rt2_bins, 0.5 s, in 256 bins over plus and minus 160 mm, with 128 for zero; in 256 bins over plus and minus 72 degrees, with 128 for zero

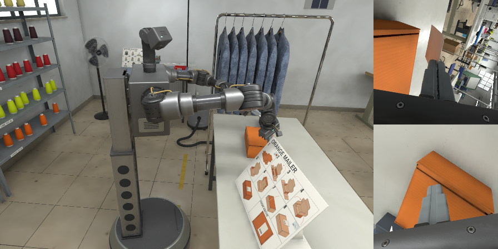R 694 -120 128, 32 20 -93, -85 -36 -38, 0. L 733 117 184, 83 -25 -50, 48 -14 87, 0. Base. Camera 53 -1151 795, 14 88 -45, 99 -15 2

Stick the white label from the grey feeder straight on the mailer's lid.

0 152 141 130 114 116 190 255 93 54 115 129 128 126 255 128 128 128
